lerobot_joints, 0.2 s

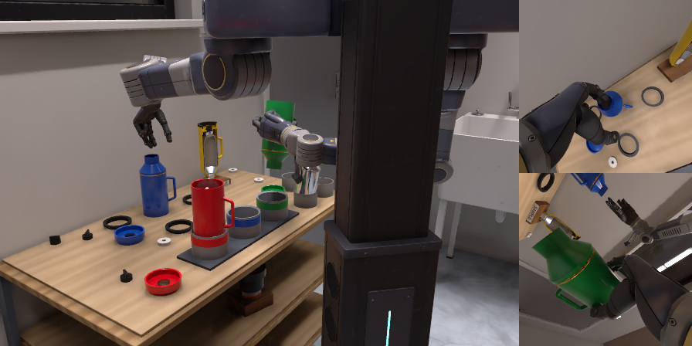R joints 19 33 -93 95 -66 -59 1, 529 43 330, 92 -36 15, 35 93 7, 79, tips 15 0 124, 25 94 126, 7 93 125, -10 42 56, -22 42 51. L joints 34 82 -77 33 65 -74 46, 673 390 258, -16 -29 -94, -68 -66 32, 68, tips 15 -5 124, 24 -88 125, 7 -89 125, -10 -40 66, -22 -39 59. Torso joints 669. Base. Camera -784 312 615, 94 -15 -31, -16 -99 -1
{"right_j1.pos": 19.3, "right_j2.pos": 33.2, "right_j3.pos": -92.8, "right_j4.pos": 94.7, "right_j5.pos": -66.2, "right_j6.pos": -59.3, "right_j7.pos": 1.0, "right_grip.pos": 82, "right_thumb_x.pos": 15.3, "right_thumb_y.pos": -0.3, "right_thumb_z.pos": 124.4, "right_index_x.pos": 24.6, "right_index_y.pos": 94.0, "right_index_z.pos": 125.5, "right_middle_x.pos": 7.2, "right_middle_y.pos": 93.0, "right_middle_z.pos": 125.0, "right_ring_x.pos": -10.1, "right_ring_y.pos": 42.4, "right_ring_z.pos": 56.1, "right_little_x.pos": -21.7, "right_little_y.pos": 41.8, "right_little_z.pos": 51.3, "left_j1.pos": 34.3, "left_j2.pos": 81.9, "left_j3.pos": -76.7, "left_j4.pos": 33.2, "left_j5.pos": 65.3, "left_j6.pos": -73.5, "left_j7.pos": 46.0, "left_grip.pos": 71, "left_thumb_x.pos": 14.8, "left_thumb_y.pos": -5.2, "left_thumb_z.pos": 124.3, "left_index_x.pos": 23.6, "left_index_y.pos": -88.4, "left_index_z.pos": 125.4, "left_middle_x.pos": 6.8, "left_middle_y.pos": -88.8, "left_middle_z.pos": 125.3, "left_ring_x.pos": -10.1, "left_ring_y.pos": -40.0, "left_ring_z.pos": 66.2, "left_little_x.pos": -21.6, "left_little_y.pos": -38.9, "left_little_z.pos": 59.2, "t1.pos": 669.2, "forward.pos": 0.0, "left.pos": 0.0, "turn_left.pos": 0.0}

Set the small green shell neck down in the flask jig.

{"right_j1.pos": 23.2, "right_j2.pos": 35.2, "right_j3.pos": -98.6, "right_j4.pos": 91.5, "right_j5.pos": -73.7, "right_j6.pos": -56.5, "right_j7.pos": 4.0, "right_grip.pos": 67, "right_thumb_x.pos": 16.3, "right_thumb_y.pos": 36.8, "right_thumb_z.pos": 121.3, "right_index_x.pos": 22.6, "right_index_y.pos": 75.8, "right_index_z.pos": 126.1, "right_middle_x.pos": 6.6, "right_middle_y.pos": 76.3, "right_middle_z.pos": 123.1, "right_ring_x.pos": -10.6, "right_ring_y.pos": 42.0, "right_ring_z.pos": 56.5, "right_little_x.pos": -21.1, "right_little_y.pos": 40.9, "right_little_z.pos": 52.0, "left_j1.pos": 36.1, "left_j2.pos": 80.7, "left_j3.pos": -80.2, "left_j4.pos": 38.1, "left_j5.pos": 58.8, "left_j6.pos": -67.7, "left_j7.pos": 48.6, "left_grip.pos": 71, "left_thumb_x.pos": 14.7, "left_thumb_y.pos": -5.3, "left_thumb_z.pos": 124.3, "left_index_x.pos": 23.7, "left_index_y.pos": -88.4, "left_index_z.pos": 125.3, "left_middle_x.pos": 6.9, "left_middle_y.pos": -88.4, "left_middle_z.pos": 125.3, "left_ring_x.pos": -10.2, "left_ring_y.pos": -40.1, "left_ring_z.pos": 65.7, "left_little_x.pos": -21.3, "left_little_y.pos": -38.9, "left_little_z.pos": 59.2, "t1.pos": 669.2, "forward.pos": 0.0, "left.pos": 0.0, "turn_left.pos": 0.0}
